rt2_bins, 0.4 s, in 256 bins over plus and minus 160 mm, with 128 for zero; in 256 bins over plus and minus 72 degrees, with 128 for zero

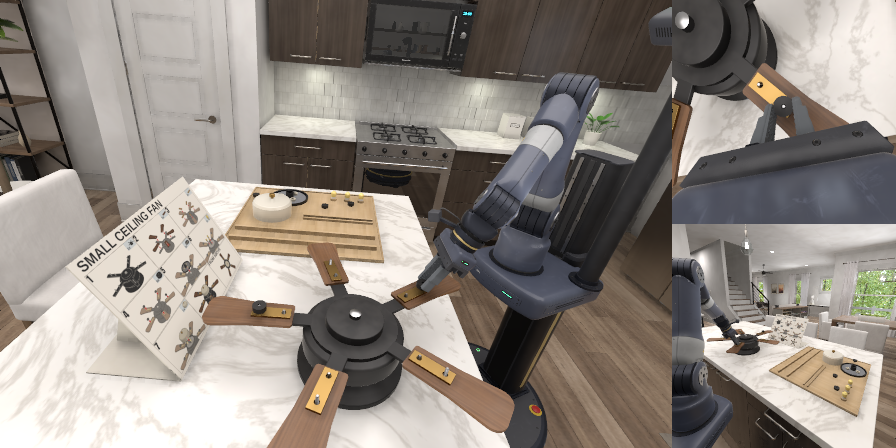R 529 114 147, 42 -19 -89, -41 -91 0, 26. Base. Camera 992 588 614, -37 -80 -47, -92 39 7

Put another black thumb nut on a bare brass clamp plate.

0 132 130 128 128 128 46 218 128 128 128
